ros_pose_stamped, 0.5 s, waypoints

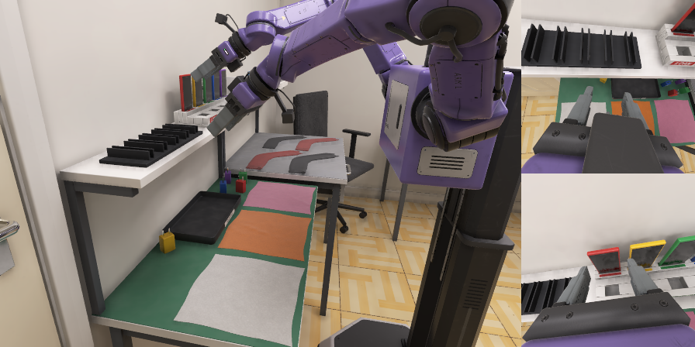R 659 -31 1192, 81 1 -58, 2 -100 0, 67. L 534 183 1096, 69 -14 -71, -20 -98 0, 54. Base. Camera 310 873 1254, 18 -92 -35, -98 -19 2
right_pose: {position: {x: 0.6590, y: -0.0313, z: 1.1924}, orientation: {x: -0.889, y: -0.007, z: -0.458, w: 0.003}}
right_gripper: {position: 0.0674}
left_pose: {position: {x: 0.5340, y: 0.1825, z: 1.0961}, orientation: {x: 0.920, y: -0.091, z: 0.380, w: 0.038}}
left_gripper: {position: 0.0541}
base: {forward: 0.0000, left: 0.0000, turn_left: 0.000}

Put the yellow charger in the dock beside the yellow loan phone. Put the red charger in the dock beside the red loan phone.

right_pose: {position: {x: 0.5771, y: -0.0898, z: 1.1921}, orientation: {x: -0.891, y: -0.098, z: -0.441, w: 0.036}}
right_gripper: {position: 0.0574}
left_pose: {position: {x: 0.5339, y: 0.1819, z: 1.0963}, orientation: {x: 0.917, y: -0.093, z: 0.385, w: 0.039}}
base: {forward: 0.0000, left: 0.0000, turn_left: 0.001}
